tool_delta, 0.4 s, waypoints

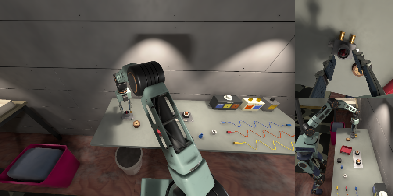R -169 579 540, 0 100 0, 87 1 49, 50. Base. Camera 685, 0 65 76, 100 0 0

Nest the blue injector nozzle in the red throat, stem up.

R444553471500500520500 B500500500
